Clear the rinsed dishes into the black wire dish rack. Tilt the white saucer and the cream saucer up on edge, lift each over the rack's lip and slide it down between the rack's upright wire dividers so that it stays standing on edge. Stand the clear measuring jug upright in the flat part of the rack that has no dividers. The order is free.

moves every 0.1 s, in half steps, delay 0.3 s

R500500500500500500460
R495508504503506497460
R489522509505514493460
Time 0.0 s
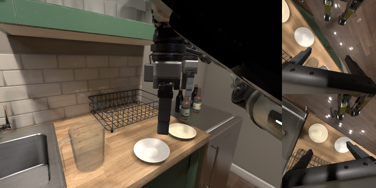C516 R546536389500600500485500401110e610494419 L512535323500600500485500401110e509493252

R485534513508522488460
R480542517508528485460
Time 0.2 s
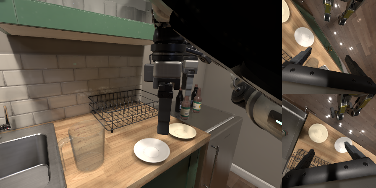C516 R546537389501600501483501401071e610493419 L512535323500600500485500401110e509493252

R479544518511532485500
R481546518513532484500
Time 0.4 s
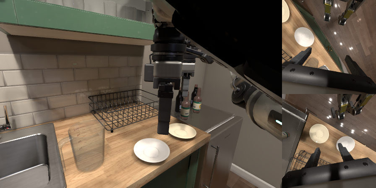C516 R545539390504600503478503403044e609492419 L512535323500600500485500401110e509493252

R483546517513530484500
R483548517513530484500
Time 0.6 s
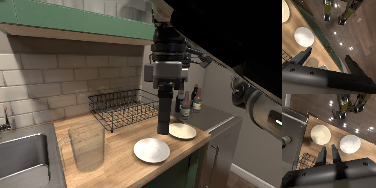C516 R542544392511599505467509406018e604488417 L512535323500600500485500401110e509493252

R484546519514532486500
R486546517515530484500e434496493
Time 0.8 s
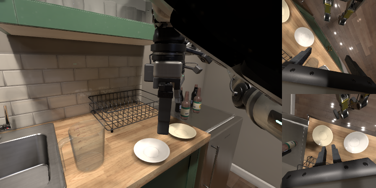C516 R540549394518598509457516411018e598484415 L512535323500600500485500401110e509493252

R489546515515530484500e433508499
R489544515515530484500e436518505
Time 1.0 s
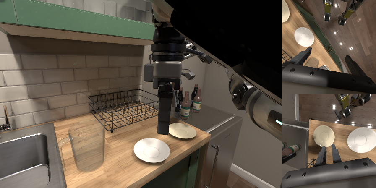C516 R538555396526596511448523418018e591481414 L512535323500600500485500401110e509493252

R489544515515528484500e437530509
R490544513517528483500e437534506
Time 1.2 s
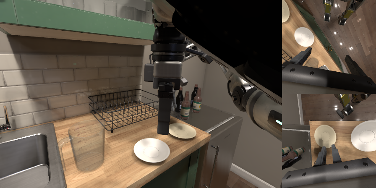C516 R537560398533593513440532426018e584481413 L512535323500600500485500401110e509493252

R489544512519528482500e438534500
R488542510519526482500e436534496
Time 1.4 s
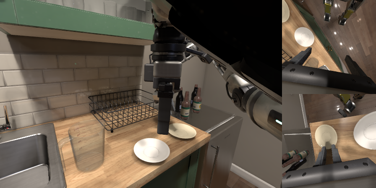C516 R535566400542589515434542438018e573484414 L512535323500600500485500401110e509493252

R488540508519524482500e438538495
R487540506520524483500e438540492
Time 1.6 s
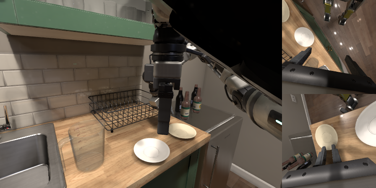C516 R535570401549586516431549446018e569486414 L512535323500600500485500401110e509493252

R487542506520524483500e438538482
R487540503519524482500
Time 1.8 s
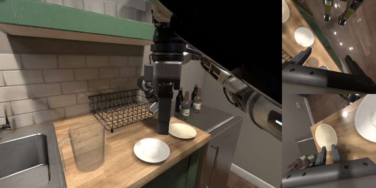C516 R533574402556581516430557457018e562490413 L512535323500600500485500401110e509493252

R488534502517520483500
R488528502514516486500e457536484
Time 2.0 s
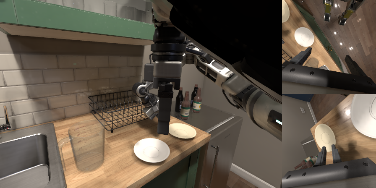C516 R532579403564575517431565468018e555495413 L512535323500600500485500401110e509493252

R493518501509510492500e476528494
R497508500503504497500
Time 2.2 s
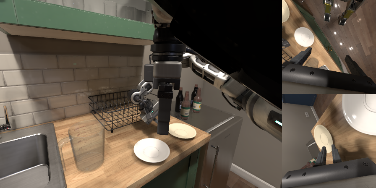C516 R530584403572568516435573481018e545501408 L512535323500600500485500401110e509493252

R500500500
hold
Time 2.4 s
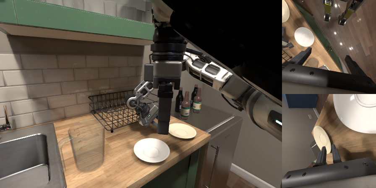C516 R529586403575565515437576486018e542503408 L512535323500600500485500401110e509493252

hold
R510506502
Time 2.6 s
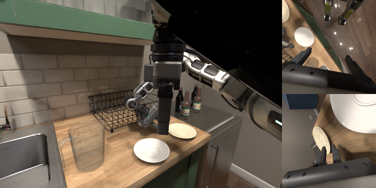C516 R529586403575564515437577487018e541504407 L512535323500600500485500401110e509493252

R524518506
R535524507
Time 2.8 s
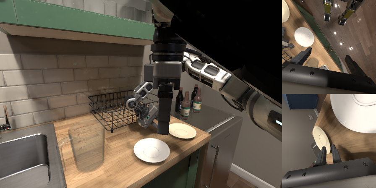C516 R529586403575564515437577487018e541504407 L512535323500600500485500401110e509493252

R539526509
R536520509
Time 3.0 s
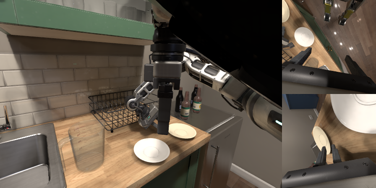C516 R531587404575564515437577487018e542504408 L512535323500600500485500401110e509493252

R529514507
R518510503
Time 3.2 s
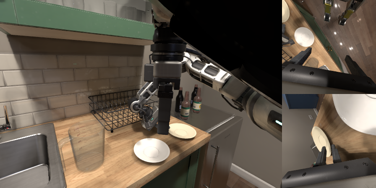C516 R535590405575564515437577487018e543505410 L512535323500600500485500401110e509493252

hold
hold
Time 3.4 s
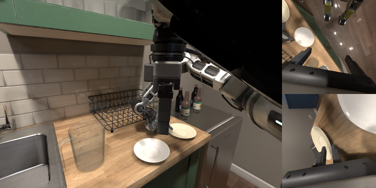C516 R539592405575564515437577487018e545505411 L512535323500600500485500401110e509493252

R500500500500500500482
hold
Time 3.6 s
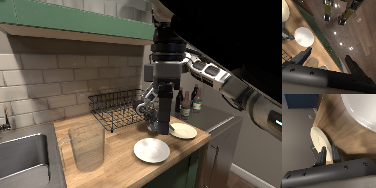C516 R540593406575564515437577487018e546506412 L512535323500600500485500401110e509493252

hold
hold
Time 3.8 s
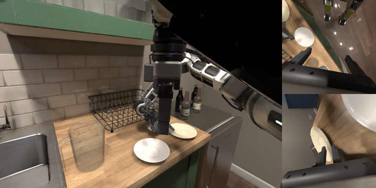C516 R540593406575564515437576487007e546506412 L512535323500600500485500401110e509493252

hold
R498494501
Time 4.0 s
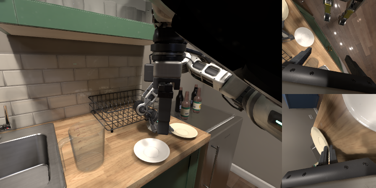C516 R540593406576563515438577487006e546506412 L512535323500600500485500401110e509493252

R498476501498500507500
R497458500497500515500
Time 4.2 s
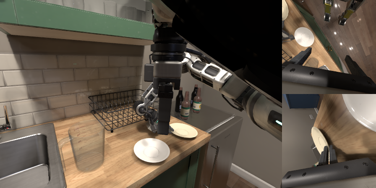C516 R541593406576563515438578487005e546506412 L512535323500600500485500401110e509493252

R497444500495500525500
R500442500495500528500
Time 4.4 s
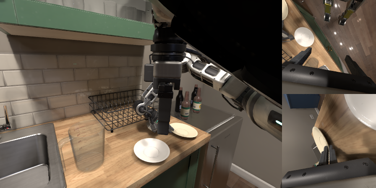C516 R541591406576563515439578488004e546505412 L512535323500600500485500401110e509493252

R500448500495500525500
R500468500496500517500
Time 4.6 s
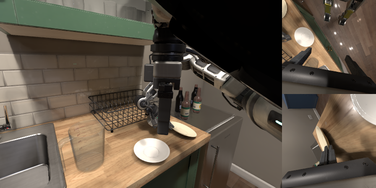C516 R540586406572568515434574487002e550502413 L512535323500600500485500401110e509493252

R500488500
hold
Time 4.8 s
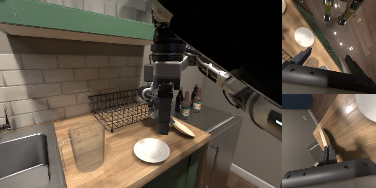C516 R540580406564576513426565485004e559497416 L512535323500600500485500401110e509493252

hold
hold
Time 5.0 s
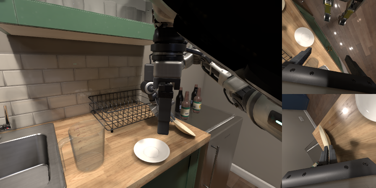C516 R540577406560579512422561484005e565495418 L512535323500600500485500401110e509493252

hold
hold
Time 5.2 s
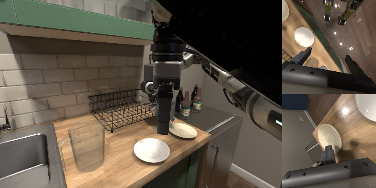C516 R540577406560579512423562484000e565495418 L512535323500600500485500401110e509493252

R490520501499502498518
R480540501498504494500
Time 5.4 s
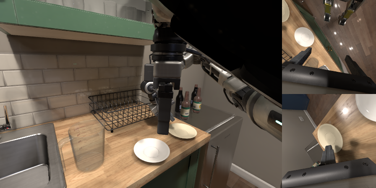C516 R540577406560579512423562484000e565495418 L512535323500600500485500401110e509493252

R471538496501502483500
R464528491506498476500
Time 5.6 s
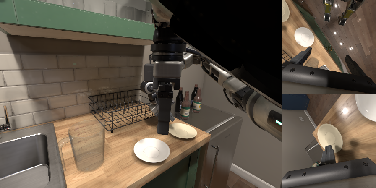C516 R540577406561579512423562484000e565495418 L512535323500600500485500401110e509493252

R475530489508496478500
R495536494506498482500
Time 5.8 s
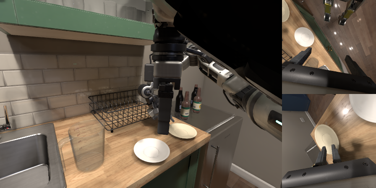C516 R536583406566575511427567486018e556498415 L512535323500600500485500401110e509493252

R517534501502498490500
R534528506
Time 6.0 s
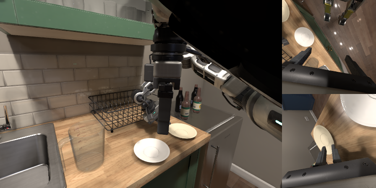C516 R533585405571569513432572486018e551500413 L512535323500600500485500401110e509493252

R535520507
R525514505
